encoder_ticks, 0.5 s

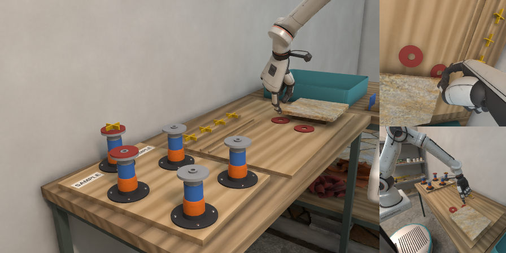R joints 31 28 99 -40 41 -77, 533 -438 954, -22 -80 -55, 55 36 -75, 0, tips 46 111 134, 41 157 172, 8 57 91, -14 54 84, -31 53 78. Torso joints 541. Base. Camera 151 1050 1355, 47 -81 -34, -87 -49 -4
2406,2371,3169,1594,2513,1171,0,46,111,134,41,157,172,8,57,91,-14,54,84,-31,53,78,541,0,0,2048

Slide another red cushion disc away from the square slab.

2415,2399,3168,1588,2484,1182,0,46,111,134,41,157,172,8,57,91,-14,54,84,-31,53,78,541,0,0,2048
